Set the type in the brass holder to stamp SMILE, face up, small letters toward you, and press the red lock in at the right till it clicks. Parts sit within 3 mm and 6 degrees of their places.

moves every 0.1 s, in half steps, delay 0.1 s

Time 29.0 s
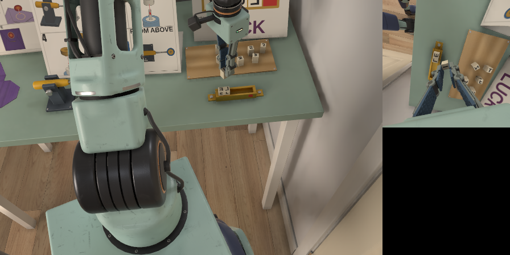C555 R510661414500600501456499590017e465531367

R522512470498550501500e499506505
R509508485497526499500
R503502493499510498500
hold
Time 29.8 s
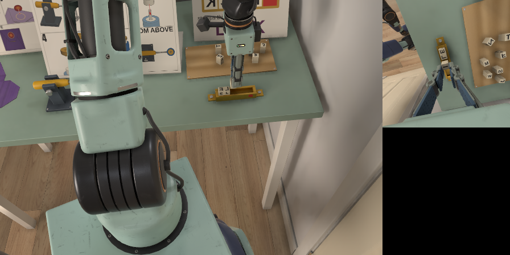C555 R514663407501600500495500600017e465532368

R500520500
R500518500
R500516500
R500516500501500502500
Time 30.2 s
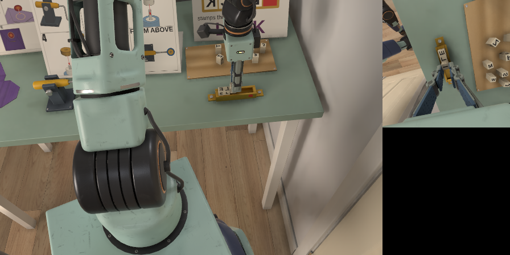C555 R514668407501600500495500600017e466535371

R497516499
R496510500
hold
R497500499
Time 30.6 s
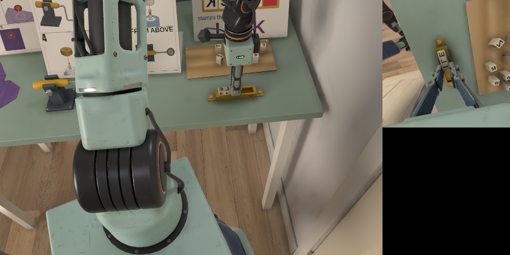C555 R514671407500600501495499600017e467536372

hold
hold
R498500501500500500511
hold
hold
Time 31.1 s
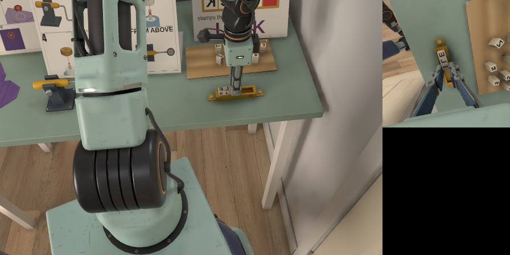C555 R514671407500600501495499600017e467536372

hold
R500492500
R500478500
R501472506500490500500
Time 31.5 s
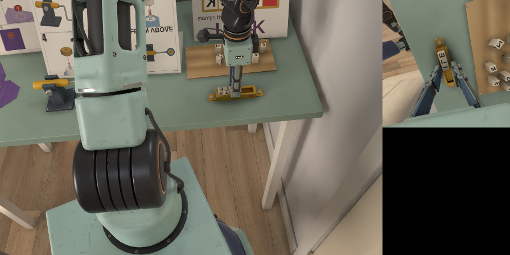C555 R514671407500600501495499600028e467536371

R503476517500472500500
R506480534500450500500
R509482546498428501500
R511484557500412500500
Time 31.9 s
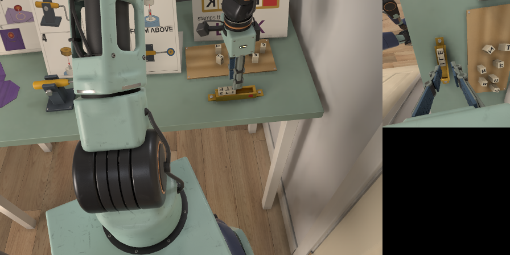C555 R514665411500600501475499597028e467534369

R510490559500406500500
R511494561500402500500
R511498561502404499500
R512502563503404501500
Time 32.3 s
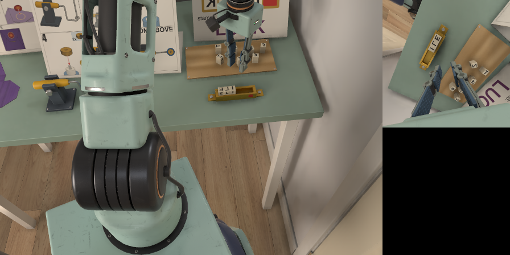C555 R517663423500600500418500558028e474537372

R512508558501408502500e533530520
R510512550501422502500
R505516539502440499500
R505512523502462499500
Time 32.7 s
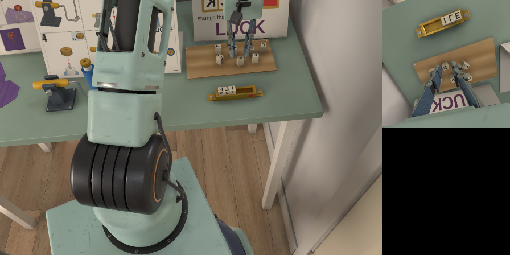C555 R519664436500600500400500494028e481543376

R502506511503484501500
hold
hold
hold
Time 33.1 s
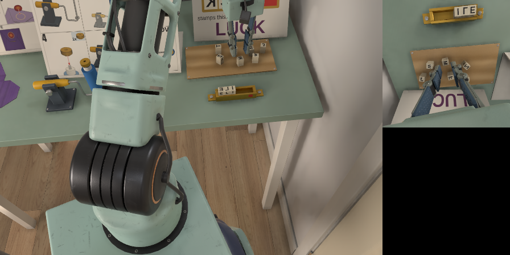C555 R520666439500600500403500477028e484545377

R499512498499506498500
R501524497499510498500
R501528497
R501524497
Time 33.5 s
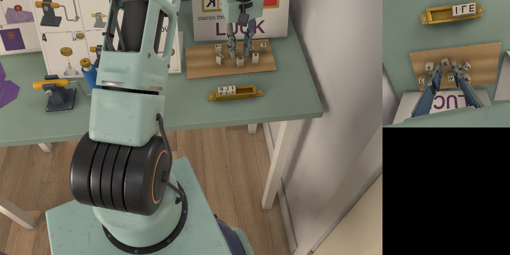C555 R520668439501600500402501481028e483547378

R499516498500502500500
R500506500500502500483
hold
R500500500
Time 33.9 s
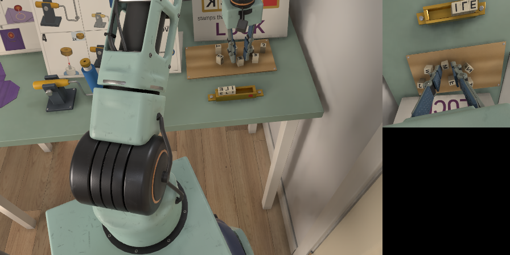C555 R520672439501600500402501482027e484548379

hold
hold
R500500500500500500492
hold
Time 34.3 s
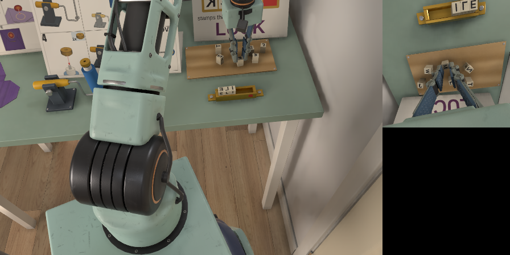C555 R520672439501600500402501482017e484548379

R500492500
R500480500
R500468500
R502464499500502500500
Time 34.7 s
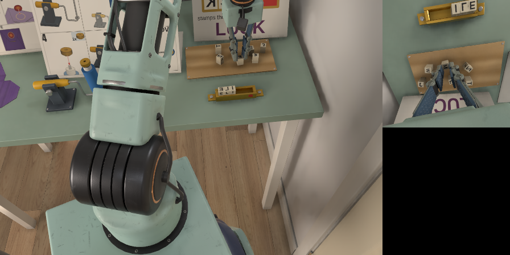C555 R520670439501600500402501482017e483547378

R500470488500518500500
R499478475500538500500
R498484462500560500500
R498484450499576498500
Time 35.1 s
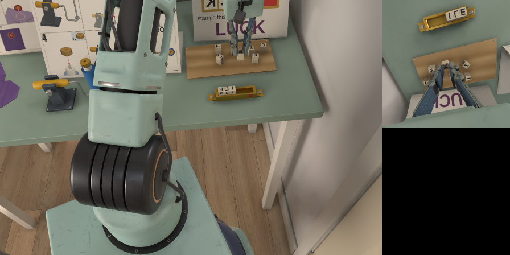C555 R520664436501600501400501497017e481542375

R498486443497588499500
R496490439498594501500
R496496439500596500500
R496498439500594500500
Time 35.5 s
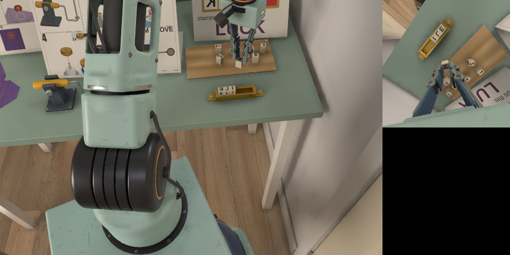C555 R519661424501600500418501557017e475536371

R497502441498590501500e467490492
R499506444498586501500
R499510456497568499500
R499510468499550498500
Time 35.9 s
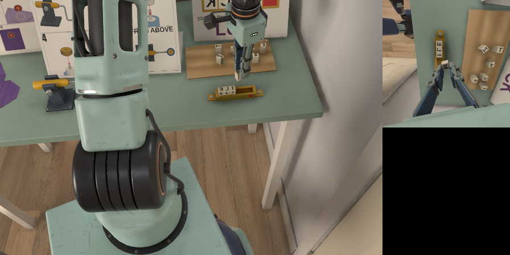C555 R518661411500600501472499596017e468533369

R500508484499526498500
hold
hold
hold
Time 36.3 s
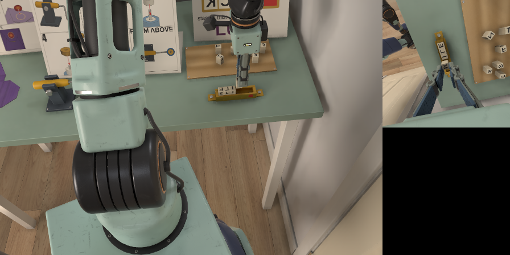C555 R518663407501600500496500600017e466533369

R500510500501498502500
R500522500
R501526502501498502500
R501522502
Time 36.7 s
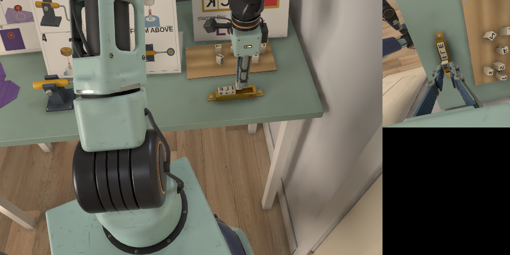C555 R518665407501600500495500600017e467534370

R500518500
R500516500
R497516499
R497514499
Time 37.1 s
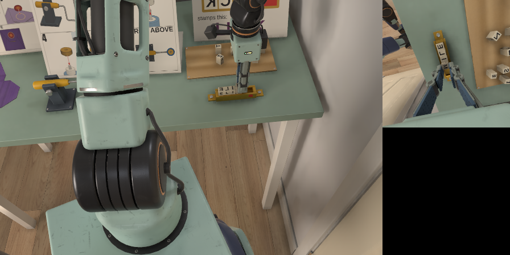C555 R518669407500600501494499600017e469536372

R498510501
R497504499
hold
hold
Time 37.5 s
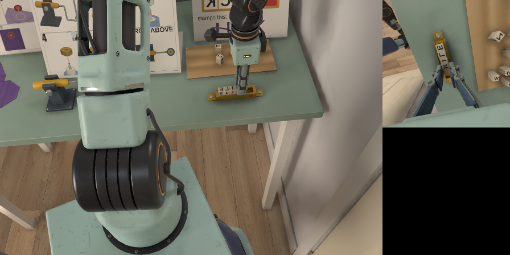C555 R518671407500600501494499600017e469537372

R498502501500500500510
R498502501500500500507
hold
hold
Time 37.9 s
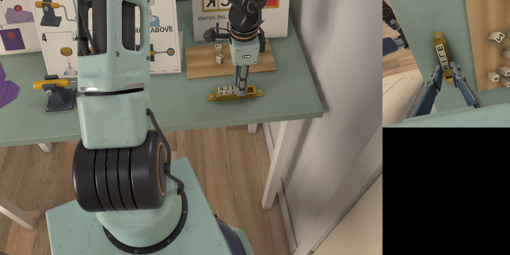C555 R518672407500600501494499600024e469537372

R502492499
R500478500
R503470510500512500500
R509472530500532500500
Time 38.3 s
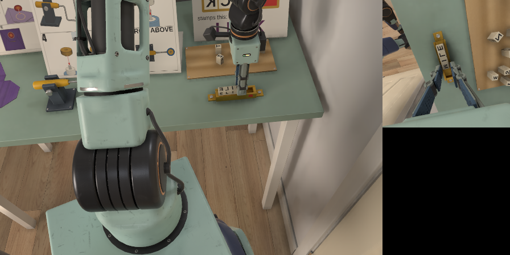C555 R518669407500600501494499600024e469536371

R514478554498556501500
R521482576498582501500
R525488588500596500500
R528492593500602500500
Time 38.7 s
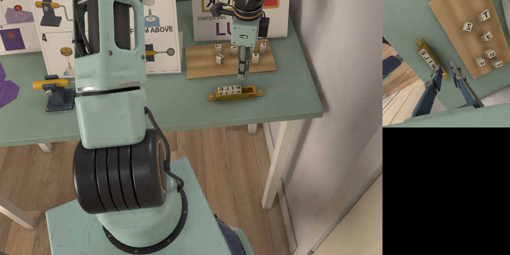C555 R521664418500600500534500594024e465541376

R528500593500600500500
R528508593502602499500
R524514581502590499500
R520516563502570499500
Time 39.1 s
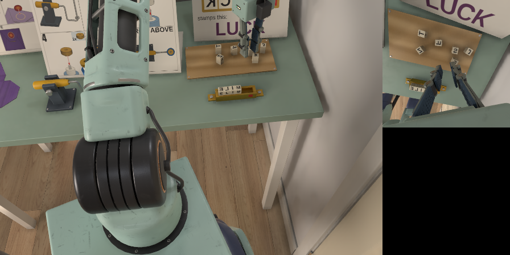C555 R527663438500600500589500545024e466558386

R512514539502544499500
R506508517
R502502503503504501500
hold
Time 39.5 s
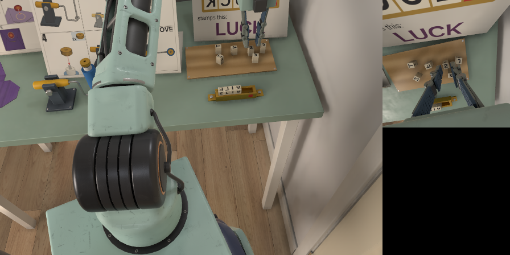C555 R529666448500600499599500511024e470568390

R500500500502500499500
hold
hold
R499510498
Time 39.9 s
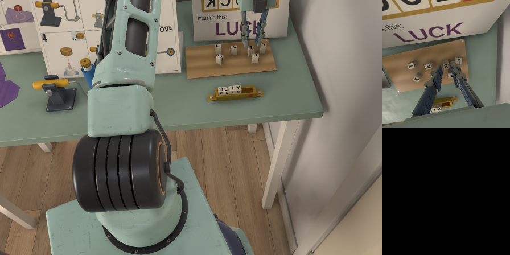C555 R529666448500600500599500511024e469567390

R498520497502498499500
R496526498
R500522500
R500516500
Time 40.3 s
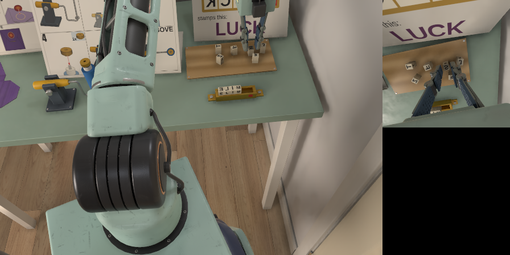C555 R529669447501600501599499512024e469568390

R500508500500500500485
R500502500
hold
hold
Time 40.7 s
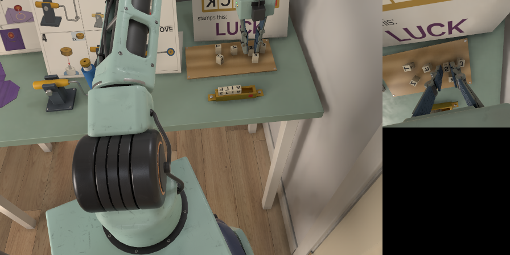C555 R529672447501600501599499512019e469569391

hold
hold
R500498500500500500493
R500490500
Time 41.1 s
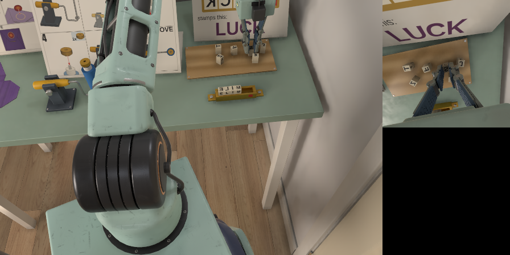C555 R529672447501600501599499512015e469569391

R500480500
R500470500
R499464498499498498500e491486496
R499472491499480498500e490482495
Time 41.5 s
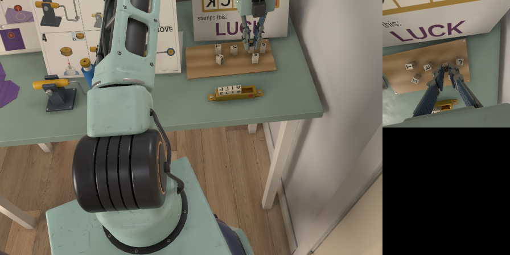C555 R529668447501600501599499512015e469567390

R497482483500458500500e494474490
R497488472500434500500e498464485
R495488461498414501500e499456479
R493488455498402501500
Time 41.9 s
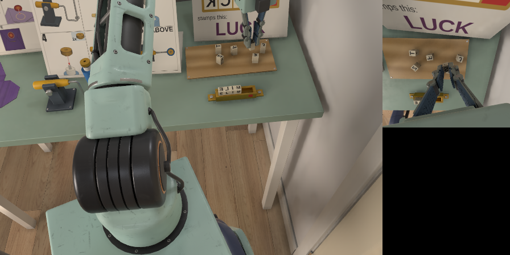C555 R529663444501600501591498541015e467561388

R492490453499396498500
R492492453499394498500
R492492453497394499500
R495494454498394501500
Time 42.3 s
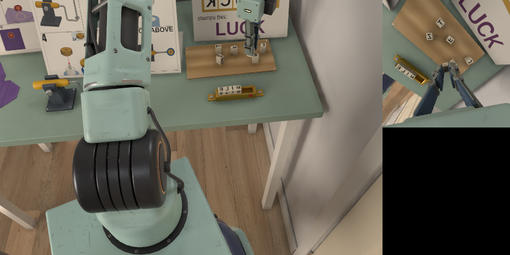C555 R527661434502600502538498593015e468549382

R494496452498394501500
R494496452497396499500
R494498455499394498500
R493500455500392500500e525464464
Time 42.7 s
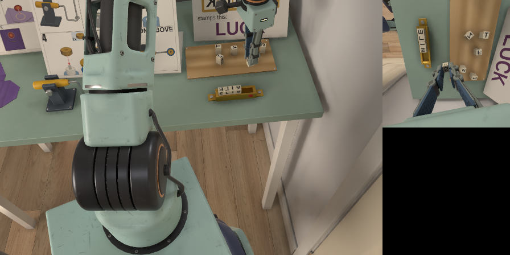C555 R526660423501600501461500592015e473539374

R494502452498396501500
R494504455497398499500
R496506458499404498500
R496506467500424500500
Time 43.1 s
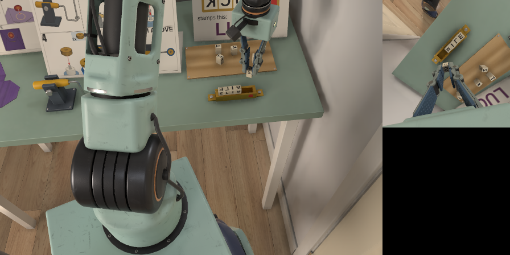C555 R525661413501600501407501537015e479531366

R497508476498446501500
R497506488498470501500
hold
hold
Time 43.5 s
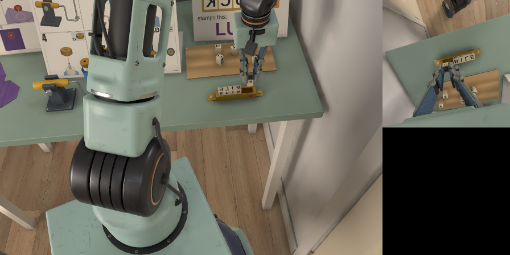C555 R524662408501600501400501495015e483529362

hold
R503506501
R506512499
R504516500
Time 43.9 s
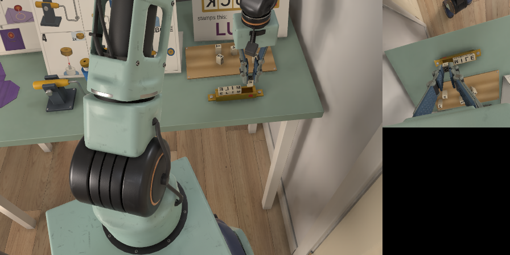C555 R524663408501600501400501494015e483529362

R502518499
R500518500
R500518500
R500518500
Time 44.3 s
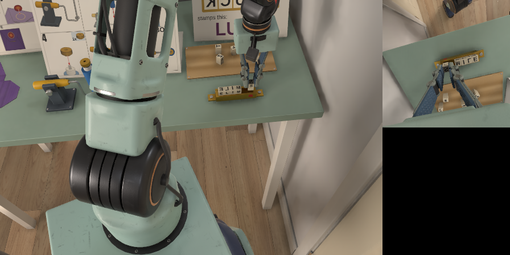C555 R525667407501600501400501494015e485531364

R500518500
R498516501
R498516501
R500510500
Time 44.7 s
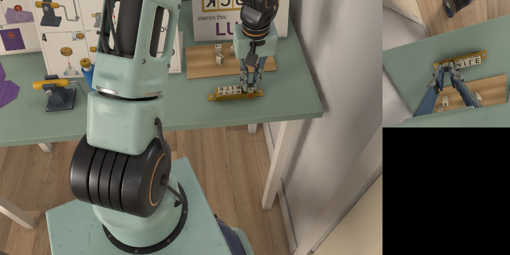C555 R525671408501600501400501494015e486533366

hold
hold
R500502500500500500510
R500502500500500500505
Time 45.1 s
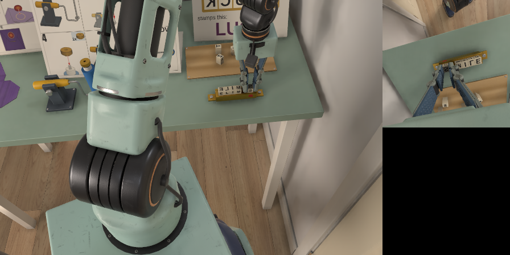C555 R525671408501600501400501494016e486534366

R500500500
hold
R500498500
R500486500
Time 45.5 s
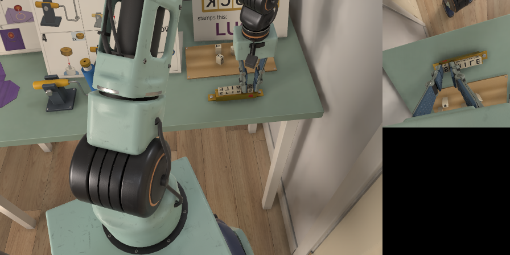C555 R525672408501600501400501494020e486534366

R500474500500496500506
R502478499500478500500
R503488501500456500500
R504496502498430501500
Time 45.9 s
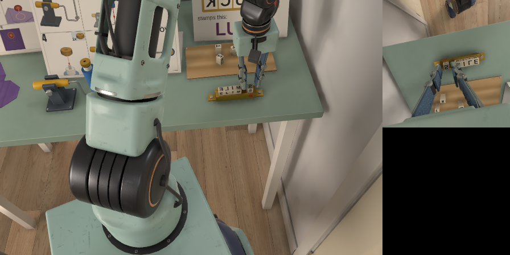C555 R525668407501600501402501483026e486532364

R503496501500408500500
R504498500500398500500
R505498501500398500500
R505502501500396500500e527500486
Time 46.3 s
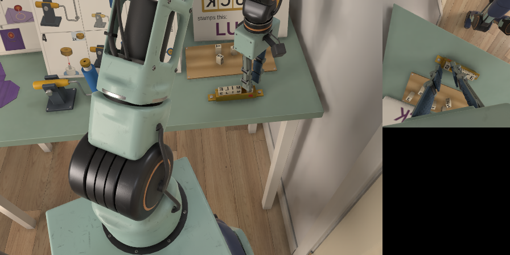C555 R526667407500600500435501424026e492531360

R504502500502400499500
R503504501502418499500
R503506501500442500500
R501514502500468500500
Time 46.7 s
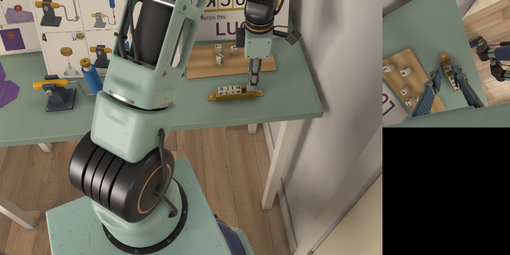C555 R526668407501600501496501400026e498531357

R500522500
R499518498
R500508500500502500486
hold
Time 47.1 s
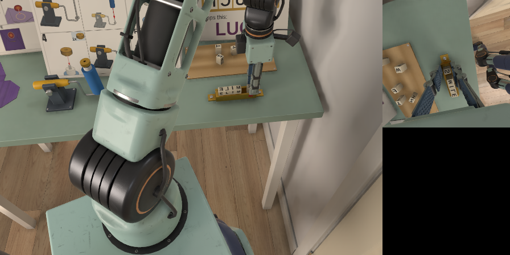C555 R526671407501600501505501400026e500533358

hold
R500502500
hold
hold
R498500501500500500493
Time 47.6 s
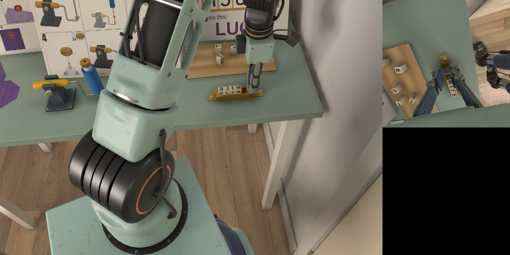C555 R526671407501600501505501400017e500533358

R496500500500500500504
R491500501
R487500501
R487500501
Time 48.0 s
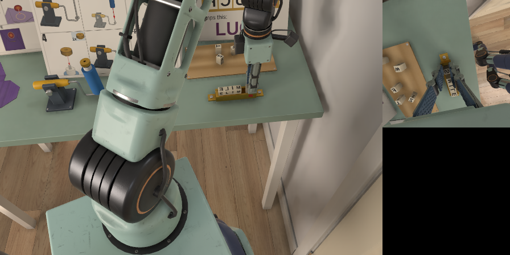C555 R525671407501600501505501400017e500533359

R487500501
R487500501
R488500500
R494502501
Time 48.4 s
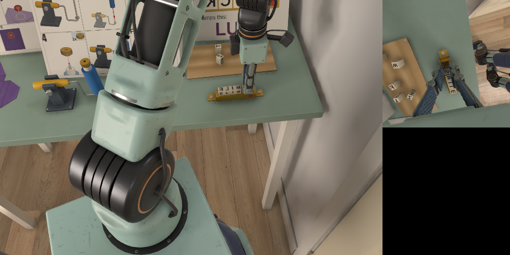C555 R523671407501600500505500400017e498532359

hold
hold
R498502501500500500511
hold
hold
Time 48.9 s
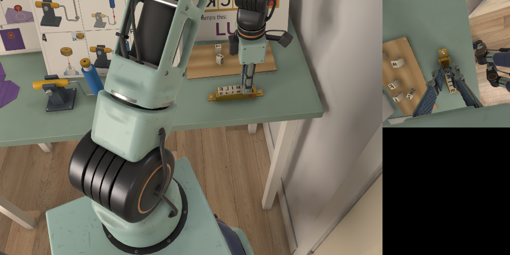C555 R522671407501600500505500400018e498532359

hold
R502492499
R502478499
R490472499500510500500
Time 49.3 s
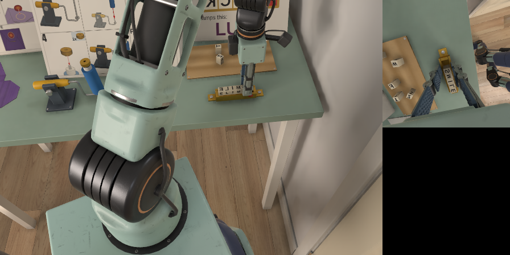C555 R522671407501600500505500400029e498532359

R471476499500526500500
R447484497500548500500
R426486498500568500500
R409488497498582501500
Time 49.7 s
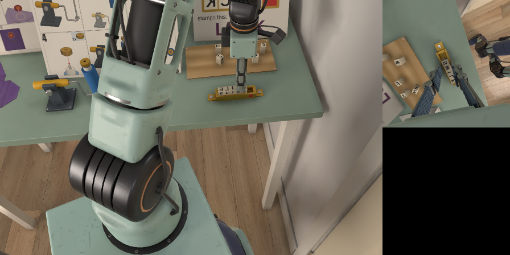C555 R516666407501600501485501401029e492528357

R400488498498590501500
R400492498500594500500
R397494497500596500500
R397496497498596501500
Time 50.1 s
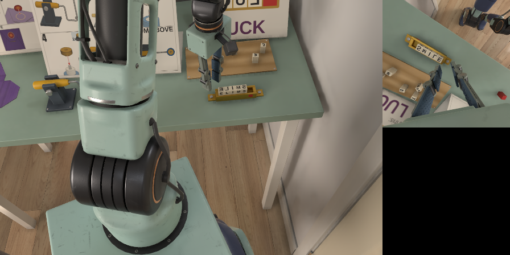C555 R495663407501600501428501431029e475524357

R399498496498596501500
R400500498500596500500
R400502498500596500500
R397506497500596500500
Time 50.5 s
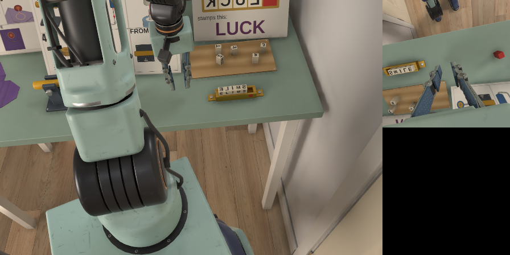C555 R473663407501600501400501496029e457523356

R397508497500596500500
R400510498500594500500e414516487
R407512498501588502500e418520484
R419514498501576502500e431520486
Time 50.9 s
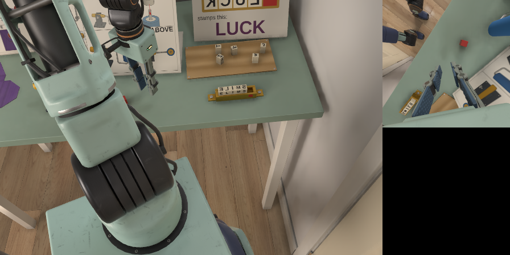C555 R451664406501600500422501563029e439525353

R438516498500558500500e448520492
R462512500500536500500
R486506499501516502500
hold
